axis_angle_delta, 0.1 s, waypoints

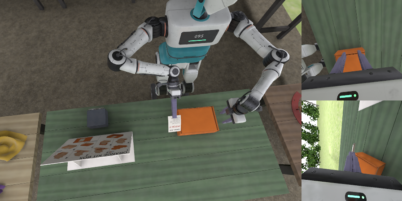R 523 -161 181, 81 0 -58, -58 -1 -81, 0. L 554 144 148, 0 0 -100, 100 0 0, 48. Base. Camera 739 -333 1053, -35 5 -94, 10 99 1

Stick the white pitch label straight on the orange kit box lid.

right position: 1.3 11.2 0.2; rotation: 0.02 0.87 0.49 3.8; gripper: 0.0
left position: 0.0 -0.1 0.0; rotation: -0.80 0.60 0.05 0.5
